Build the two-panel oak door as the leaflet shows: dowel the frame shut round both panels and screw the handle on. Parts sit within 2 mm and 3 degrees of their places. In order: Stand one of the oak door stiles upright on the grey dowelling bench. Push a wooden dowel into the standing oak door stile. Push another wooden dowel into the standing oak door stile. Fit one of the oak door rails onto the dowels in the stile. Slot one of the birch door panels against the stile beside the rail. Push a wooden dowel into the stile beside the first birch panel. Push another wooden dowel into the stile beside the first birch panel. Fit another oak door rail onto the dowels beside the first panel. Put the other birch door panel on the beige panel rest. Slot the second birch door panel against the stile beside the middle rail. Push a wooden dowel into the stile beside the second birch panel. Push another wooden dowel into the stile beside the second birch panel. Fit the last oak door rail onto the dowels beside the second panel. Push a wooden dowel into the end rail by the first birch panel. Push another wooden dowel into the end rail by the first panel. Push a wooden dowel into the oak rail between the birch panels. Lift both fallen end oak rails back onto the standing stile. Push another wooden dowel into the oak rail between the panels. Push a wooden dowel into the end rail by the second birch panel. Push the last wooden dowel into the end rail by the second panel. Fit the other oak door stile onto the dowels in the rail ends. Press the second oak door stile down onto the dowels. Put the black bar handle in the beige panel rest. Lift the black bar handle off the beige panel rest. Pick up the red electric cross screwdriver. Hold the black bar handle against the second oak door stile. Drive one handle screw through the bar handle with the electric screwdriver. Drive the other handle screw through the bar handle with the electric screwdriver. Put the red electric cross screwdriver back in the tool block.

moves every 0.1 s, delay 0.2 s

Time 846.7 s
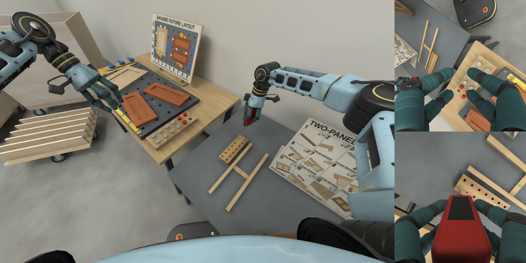C551 R568617367501600499481499402034t518475631i519526630m481525631r481474630e597545298 L431573339549586487416551521018t519517631i519483631m481482631r481518631e390543272

R500504498
hold
hold
hold
hold
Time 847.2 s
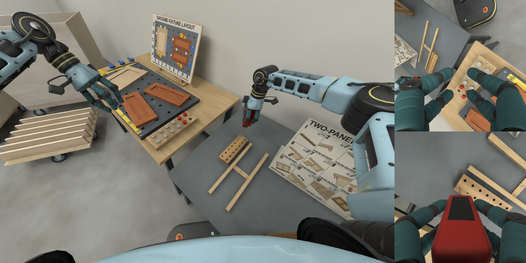C551 R568618367501600499481499402034t518475631i519526630m481525631r481474630e597546299 L431573339549586487416551522018t519517631i519483631m481482631r481518631e391543273

hold
hold
Rt501525491i499457473m499460480r499543473
hold
R501501499i499457473m499460480r499543473
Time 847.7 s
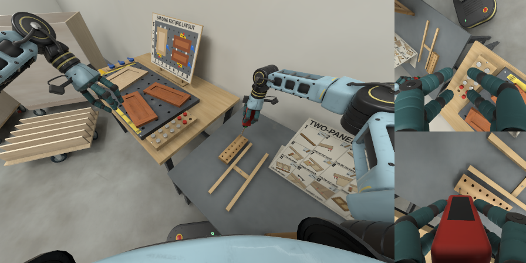C551 R568618367501600499481499402034t518475631i519526630m481525631r481474630e597546299 L431573339549586487416551522018t519517631i519483631m481482631r481518631e391543273

R501497499i499457474m499461481r499543474
R501492499
R501487499t499525491i499457474m499461481r499544473
R500483498
R500482498
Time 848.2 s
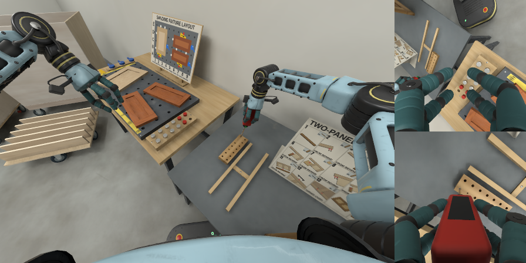C551 R568617367501600499481499402034t520475631i519526630m481524631r481474630e597545298 L431573339549586487416551521018t519517631i519483631m481482631r481518631e390543272

R499481498
R500474499
R500467499
R500472499
R500483498
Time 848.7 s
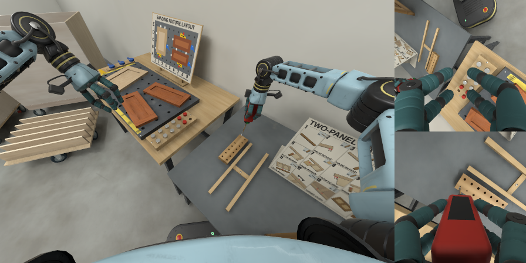C551 R568609367501600499481499402034t519475631i519526630m481524631r481474630e598543297 L431573339549586487416551521018t519517631i519483631m481482631r481518631e390543272

hold
hold
R500498499
hold
R496493494501500505500
R487482485503500514500
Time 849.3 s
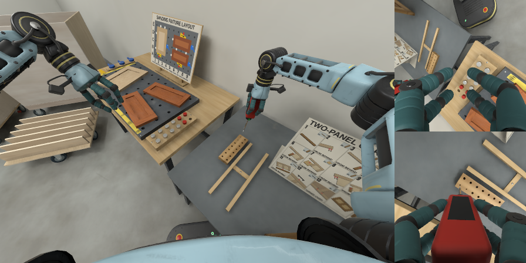C551 R568604367501600499481499402034t519475631i519526630m481524631r481474630e598540297 L431573339549586487416551521018t519517631i519483631m481482631r481518631e390543272

R479472477504501522500
R475466471505501527500
R473464469506501529500
R472463469506501530500
R472464470506501530500
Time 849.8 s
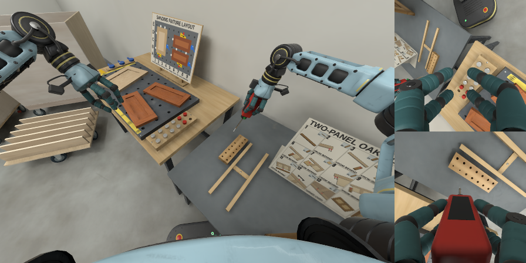C551 R561595360477597504480500402034t519475631i519526630m481524631r481474630e606540290 L431573339549586487416551521018t519517631i519483631m481482631r481518631e390543272

R471464470506501530500
R471465470506500530500
R471465469506500530500
R472465469505500530500
R472465470505501530500
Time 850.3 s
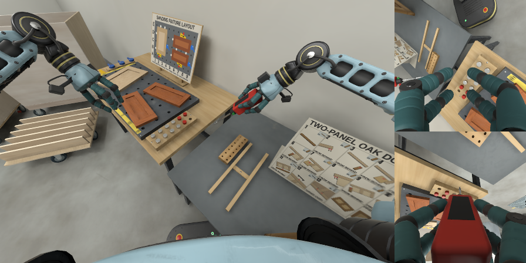C551 R546579348436575515479501402034t519475631i519526630m481524631r481474630e620545273 L431573339549586487416551521018t519517631i519483631m481482631r481518631e390543273

R471466470505501530500
R470466470506501530500
R470466469506500530500
R470466469506500530500
R470466470506500531500
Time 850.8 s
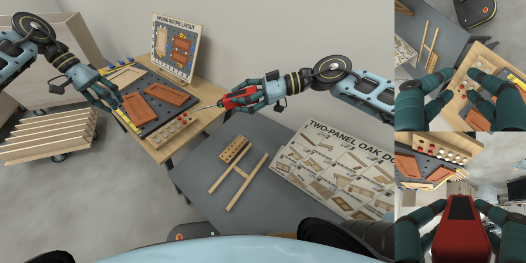C551 R534566337413545521477501403034t519475631i519526630m481524631r481474630e625548263 L431573339549586487416551521018t519517631i519483631m481482631r481518631e390543273

R470466470506501531500
R475472475505501526500
R485483484503501516500
hold
hold
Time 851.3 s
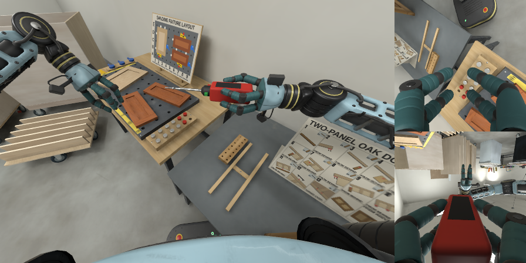C551 R522552326403504524476500403034t519475631i519526630m481524631r481474630e627550256 L431573339549586487416551521018t519517631i519483631m481482631r481518631e391543273

hold
hold
hold
B500500498
B500500493
B499500487
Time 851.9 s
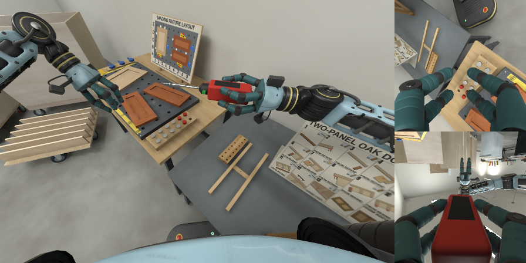C551 R521551325403500524476499403034t519475631i519526630m481524631r481474630e627551256 L431573339549586487416551521018t519517631i519483631m481482631r481518631e391543273

B499501482
B499501477
B499501471
B499501465
B498501460
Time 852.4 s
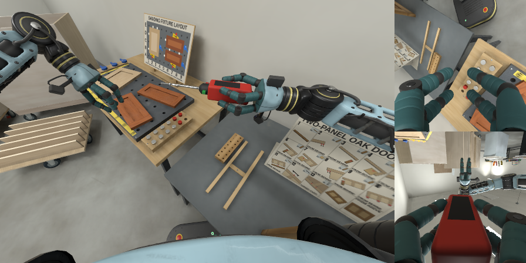C551 R521551325403500524476499403034t519475631i519526630m481524631r481474630e628551254 L431573339549586487416551521018t519517631i519483631m481482631r481518631e391543274

B498501456
B498502451
B498502446
B497502442
B497502438
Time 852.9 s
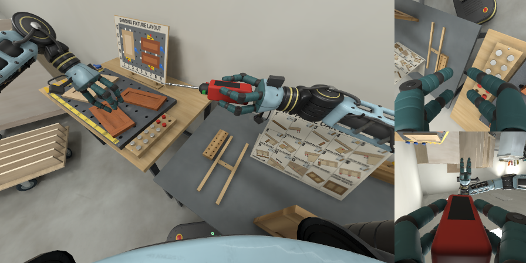C551 R521551325403500524476499403034t519475631i519526630m481524631r481474630e628551253 L431573339549586487416551521018t519517631i519483631m481482631r481518631e392543275

B498502434
R500498498 B498502430
B497502427
B496502424
B497502421
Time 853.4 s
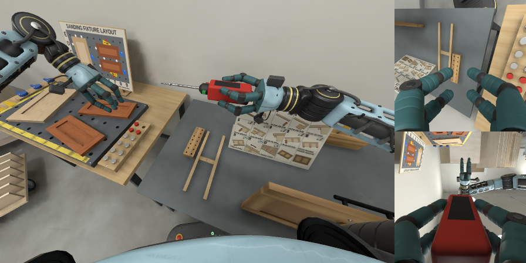C551 R521551325403501524476499403034t519475631i519526630m481524631r481474630e628551252 L431573339549586487416551521018t519517631i519483631m481482631r481518631e392543276

B497503418
B497503417
B496503415
B496503414
B496503412
